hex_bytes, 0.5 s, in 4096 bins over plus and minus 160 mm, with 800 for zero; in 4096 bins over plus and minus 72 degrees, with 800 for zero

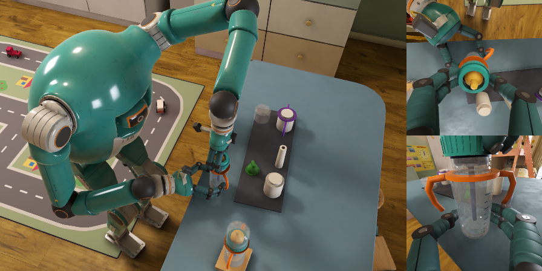R 47 1054 690, 93 22 29, 30 0 -95, 51, tips 0 -34 145, 12 34 147, -12 34 147. L 55 953 692, 0 100 2, 41 -2 91, 49, tips 0 33 145, 12 -33 146, -12 -33 146. Base. Camera 1893, 0 77 63, 100 0 0

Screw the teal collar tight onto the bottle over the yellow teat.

800800800800800800B698008008008008008008008008007FE800898800800800BAA800800800800800800800800800800800800
